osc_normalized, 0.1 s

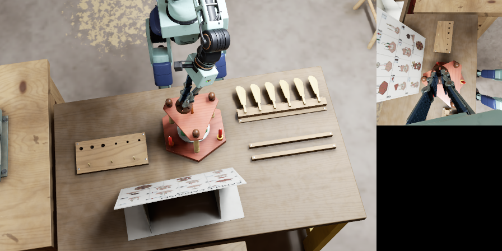R 500 -56 289, 15 -38 -91, -93 -37 0, 12. Base. Camera 1286 -96 1747, -43 2 -90, 14 99 -4

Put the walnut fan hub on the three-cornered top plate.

[-0.026, 0.042, -0.017, -0.012, -0.009, -0.047, 0.99, 0.000, 0.000, 0.000]
